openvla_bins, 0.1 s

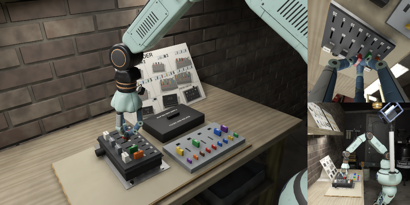R -87 96 788, -4 91 42, 54 37 -75, 3, tips 0 -12 145, 5 7 143, -5 7 143. Base. Camera 555, -6 -89 -44

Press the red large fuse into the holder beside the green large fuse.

129 132 131 126 128 128 47 128 128 128 128 128 128 128 128 128 128 128 128
